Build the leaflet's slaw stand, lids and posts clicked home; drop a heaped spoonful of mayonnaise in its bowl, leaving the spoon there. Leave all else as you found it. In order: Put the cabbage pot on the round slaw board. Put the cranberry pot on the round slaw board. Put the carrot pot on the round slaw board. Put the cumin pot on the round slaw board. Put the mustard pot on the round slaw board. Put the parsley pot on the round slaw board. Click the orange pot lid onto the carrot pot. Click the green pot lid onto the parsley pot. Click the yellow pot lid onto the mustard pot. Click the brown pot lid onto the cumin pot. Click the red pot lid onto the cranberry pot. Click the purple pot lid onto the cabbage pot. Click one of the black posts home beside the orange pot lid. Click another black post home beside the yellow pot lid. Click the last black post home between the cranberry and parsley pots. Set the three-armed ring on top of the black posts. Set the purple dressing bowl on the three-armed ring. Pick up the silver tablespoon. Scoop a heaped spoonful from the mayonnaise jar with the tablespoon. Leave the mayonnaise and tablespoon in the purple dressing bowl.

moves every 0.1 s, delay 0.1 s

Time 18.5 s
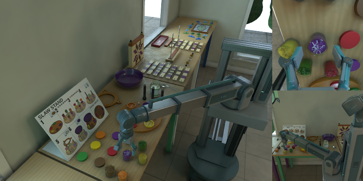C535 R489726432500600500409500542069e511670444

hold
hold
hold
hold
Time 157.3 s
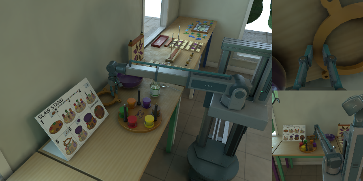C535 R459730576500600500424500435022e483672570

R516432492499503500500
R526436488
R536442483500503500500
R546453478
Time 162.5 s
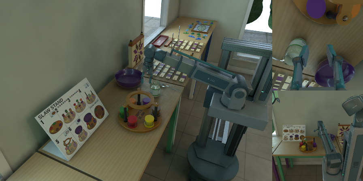C535 R518699567491600499400491495044e545650564

R490520571501524504500
R490521571501524504500
R490520570501524504500
R490520568502524504500
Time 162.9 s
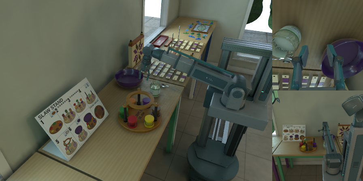C535 R514706590487599502403487522044e543656582

R491517559502521504500
R494514548502517503500
R496508530
R498504515501505501500
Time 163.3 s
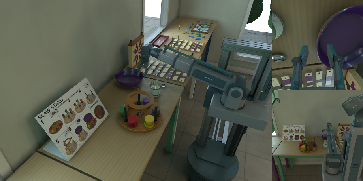C535 R511711609485599507411483542044e542660594

hold
hold
hold
R500507501
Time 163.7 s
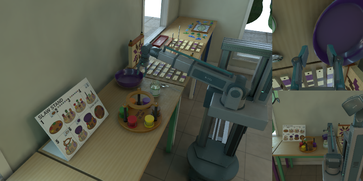C535 R511712611484598508412482545044e542660595

R501516502
R501530503
R501539502
R501540501
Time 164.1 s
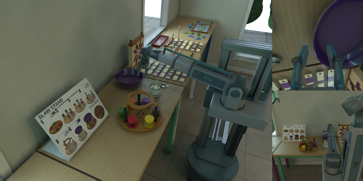C535 R511719612484598508412483545044e542667595

R500535501
R500523500
hold
hold
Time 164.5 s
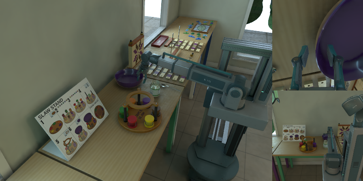C535 R511728612484598508412483545044e542674595

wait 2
R500500500500500500460
R500500500500500500460
R500500500500500500460
R500500500500500500460
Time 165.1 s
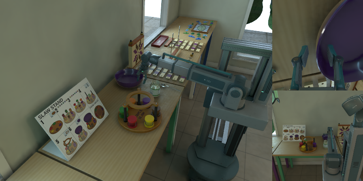C535 R511729612484598508412482545038e542675595

R500500500500500500467
hold
hold
R501500501
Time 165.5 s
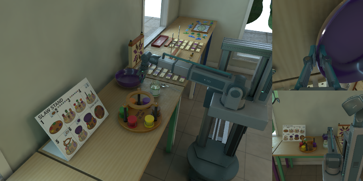C535 R511729612484598508412483544005e542675595

hold
hold
R500489500
R500476500500501501500
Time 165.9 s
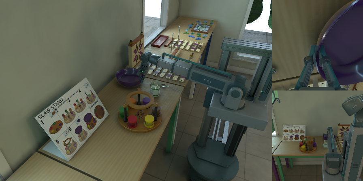C535 R511729612485599508412483544004e542675595

R500456498
R501440494502502502500
R503430484502502502500
R504429474501503502500
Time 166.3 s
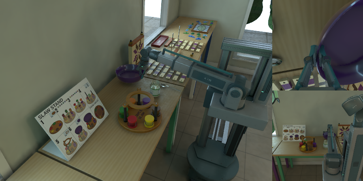C535 R512715611486599507413485546004e541666595

R505436462
R507445452501502502500
R508456441501502502500
R510466435501503502500
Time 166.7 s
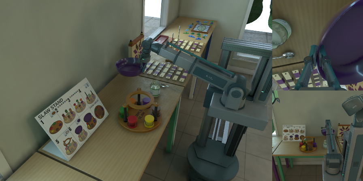C535 R514694596486599508414484549004e543645582

R510475430501503502500
R511482428
R511486427501502502500
R511487427501502502500
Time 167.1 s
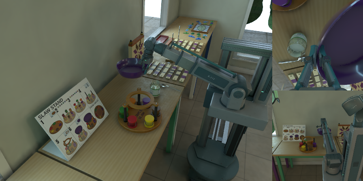C535 R517687573487599508416484551004e547640562

R510487427501503502500
R510487426
R510487426501502502500
R511487426501502502500
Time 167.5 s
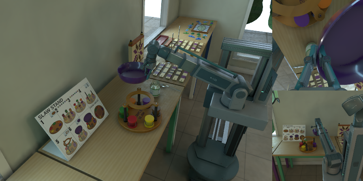C535 R520684553487599509417484554004e550638547

R511487427501503502500
R511487427
R510487426500502502500
R510488426500502502500
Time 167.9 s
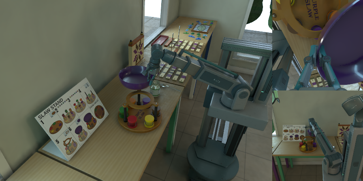C535 R524680526487599510419484556004e554635522

R510491426501503502500
R510495429
R509503440501502502500
R507509454
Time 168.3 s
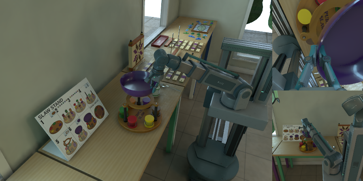C535 R526678506487599510421483559004e556633507

R504509473
hold
hold
hold
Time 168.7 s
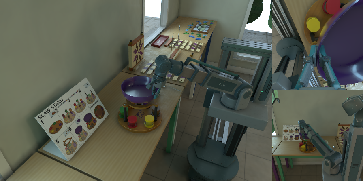C535 R528681496487599509421484559004e557636497

R500498500502500502500
hold
R500502500503500503500
R500508500
R500515500503500503500
R500519500
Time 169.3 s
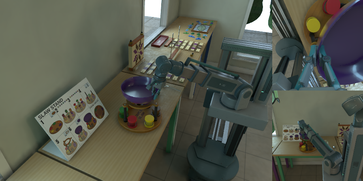C535 R528683496486598511421482559004e558638497

R500521500
R500519500
R500514500
hold
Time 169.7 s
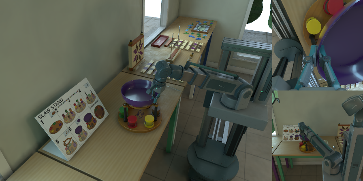C535 R528689496485598511421482559004e558643497

hold
hold
R500501500500500501532
hold
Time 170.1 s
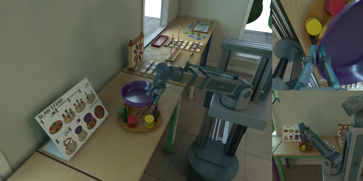C535 R528691496485598511421482559004e558644497

hold
hold
hold
hold
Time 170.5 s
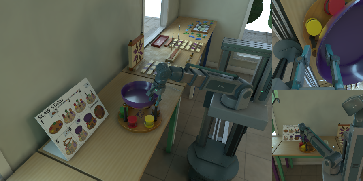C535 R528692496485598511422481559038e559645497

hold
hold
R500489500
R500477501500501501500
R501458504499504502500
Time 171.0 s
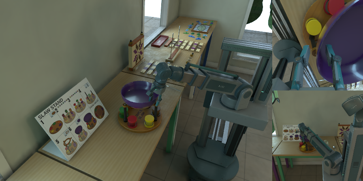C535 R528690496484598511422481559038e559644497

R503446509498509503500
R508445524498513503500
R514454540497516503500
R519472555497517502500
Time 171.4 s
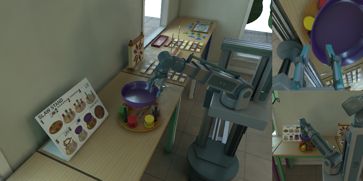C535 R530673502482598511430480568038e561629502

R523489564498518502500
R524504568498518501500
R525513569498518500500
R524517569498518499500
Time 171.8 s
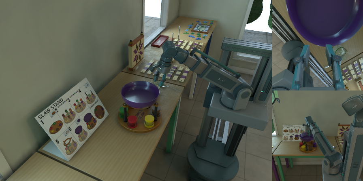C535 R536671520483598511443481580038e566627514

R524519568499518499500
R525520568499518499500
R526521567499518499500
R527521567498518499500
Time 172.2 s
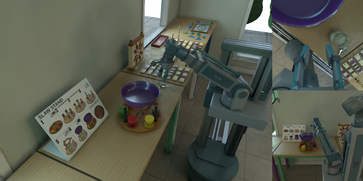C535 R544677542486598512460483590038e572633532

R528521566498518499500
R530520566498518499500
R532520565499518499500
R534520564499518499500
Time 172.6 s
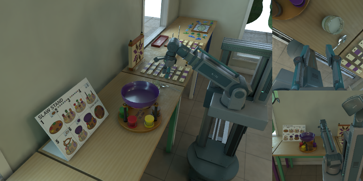C535 R554684566490599511481487597038e581640553

R535521563499518500500
R537520562499518500500
R538520562498518500500
R538520561498518499500
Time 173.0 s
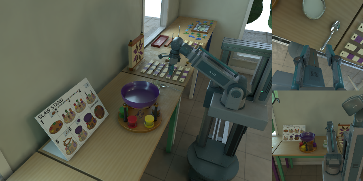C535 R565690586492599511500489599038e590645569

R539521561498518499500
R539522560498518499500
R539524560497518498500
R537528557496518498500
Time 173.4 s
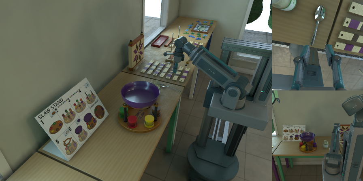C535 R576696603494599509518492598038e596649581

R530527546497515498500
R518519529
hold
hold
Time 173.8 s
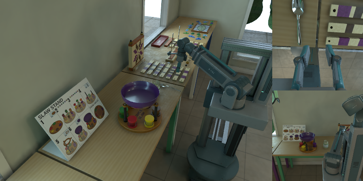C535 R585704617497600506532495595038e603655595

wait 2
R500500500
R499502497499501499500
R497505491498502498500
R493512481497503496500
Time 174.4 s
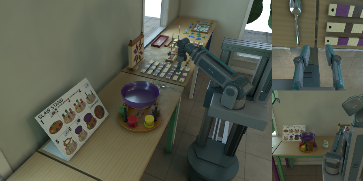C535 R585705617498600506533495594038e602656596

R488520471495505494500
R485527463494506492500
R484533461493508491500
R486534465493507492500
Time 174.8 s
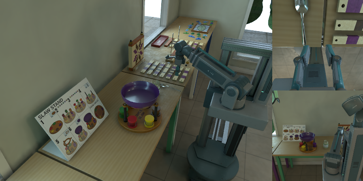C535 R582710610503600502537497593038e598660592

R490531474494507493500
R494524484
R497514492497503498500
R499506497
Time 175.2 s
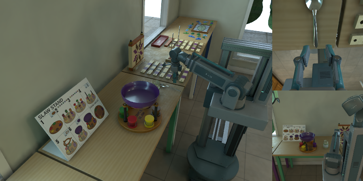C535 R578720600512599495544499590038e591669587

hold
hold
hold
R500507500
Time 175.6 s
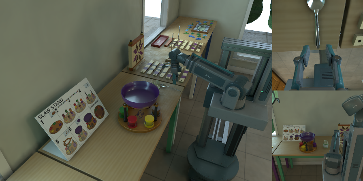C535 R578721599512599493545500589038e591669588

R500516500
R500529499
R500538499500501499500
R500539499
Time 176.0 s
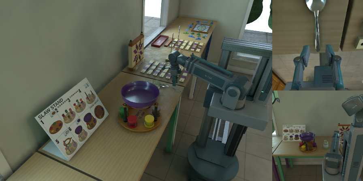C535 R578729599512599493545500589038e591675587

R500533500
R501521500
hold
R500504500
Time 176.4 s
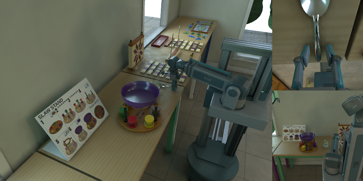C535 R578737599513599493546500589038e591682587

hold
hold
R500500500500500501462
hold
hold
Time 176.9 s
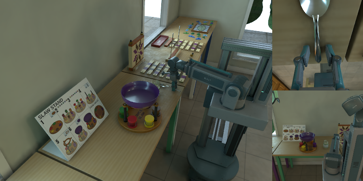C535 R578738599513599493546500589038e591682587

hold
hold
hold
hold
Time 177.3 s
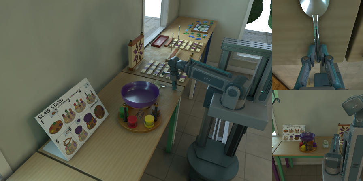C535 R578737599512599493546500589013e591682587

hold
R499494500500502500500
R498488499500505500500
R496482498500512500500
R494479497500518500500
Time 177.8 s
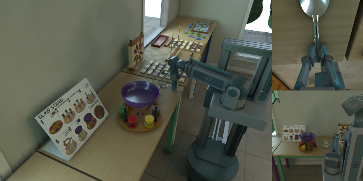C535 R578735599512599493548500587012e591680587

R491478496500523499500
R489477495500525500500
R488478494500525500500
R487478494500525500500
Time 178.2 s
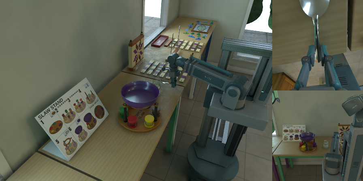C535 R575728598510599490568500573012e589674588

R487478494500525500500
R487478494500526500500
R487479493500526500500
R487479493500526500500
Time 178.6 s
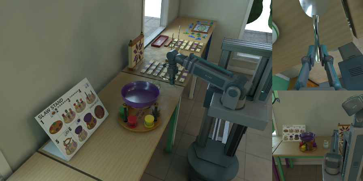C535 R571721596507599488586500551012e586668587

R486479494500526500500
R486479494500526500500
R486478494500526500500
R487479493499525500500
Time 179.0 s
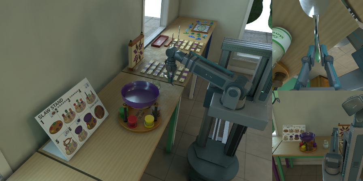C535 R567714594504599487597500524012e584663587

R486479493498525500500
R487480494495524500500
R487481494491522501500
R488482494487521502500
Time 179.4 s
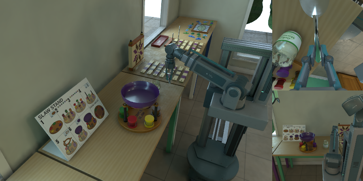C535 R562708591500599483600500497012e582658587

R489484494485520503500
R489484494484519503500
R489484494484519504500
R488483494484519505500
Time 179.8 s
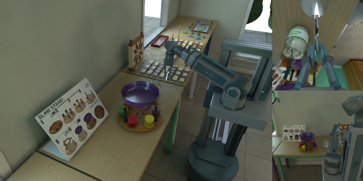C535 R559703590493595471597500477012e582656592

R488482494483517506500
R487480493482514508500
R486478492480509509500
R485476492479505510500
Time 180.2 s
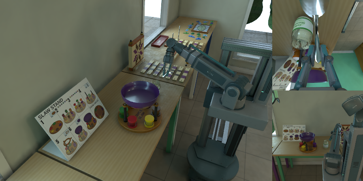C535 R555696587478586454590500457012e585655598

R484475492478502511500
R483475492477501512500
R483475491477500512500
R483475491477500512500
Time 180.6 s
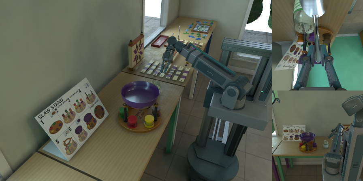C535 R550689585468572438589500455012e585655603

R483474491477500512500
R483474491477500512500
R482475491477500512500
R481476491477500512500
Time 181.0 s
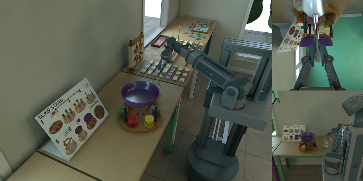C535 R544680582460546421589500455012e584660610

R480479490477500512500
R479484490477500511500
R484494492480500510500
R489503495484500508500
